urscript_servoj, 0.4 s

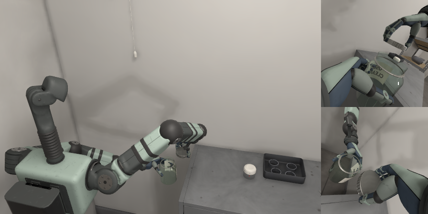R joints 153 44 -18 91 -14 -46 -83, 473 -412 165, -1 0 -100, 59 81 0, 69, tips 13 0 105, 17 81 105, 3 81 105, -11 76 102. L joints 64 -10 74 65 -12 10 -26, 435 -334 67, -28 -92 -26, -96 29 0, 81, tips 13 13 102, 17 -81 105, 3 -81 106, -10 -80 102. Torso joints 800. Camera -638 -660 1142, 81 26 -53, 28 -96 -5
servoj([2.6788, 0.7749, -0.3149, 1.5919, -0.2411, -0.8111, -1.4572]) # right
rq_move(38) # right
set_thumb([0.013, 0.000, 0.105]) # right
set_index([0.017, 0.081, 0.105]) # right
set_middle([0.003, 0.081, 0.105]) # right
set_ring([-0.011, 0.076, 0.102]) # right
servoj([1.1158, -0.1827, 1.2832, 1.1360, -0.2098, 0.1794, -0.4567]) # left
rq_move(0) # left
set_thumb([0.013, 0.013, 0.102]) # left
set_index([0.017, -0.081, 0.105]) # left
set_middle([0.003, -0.081, 0.106]) # left
set_ring([-0.010, -0.080, 0.102]) # left
set_torso([0.800])

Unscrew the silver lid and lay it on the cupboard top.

servoj([2.7207, 0.8105, -0.2876, 1.7594, 0.0427, -0.2079, -0.9496]) # right
rq_move(87) # right
set_thumb([0.014, 0.038, 0.100]) # right
set_index([0.016, 0.057, 0.105]) # right
set_middle([0.005, 0.067, 0.104]) # right
set_ring([-0.010, 0.071, 0.102]) # right
servoj([1.1174, -0.1826, 1.2847, 1.1347, -0.2076, 0.1781, -0.4542]) # left
rq_move(44) # left
set_thumb([0.011, -0.014, 0.105]) # left
set_index([0.017, -0.053, 0.104]) # left
set_middle([0.003, -0.066, 0.105]) # left
set_ring([-0.010, -0.073, 0.103]) # left
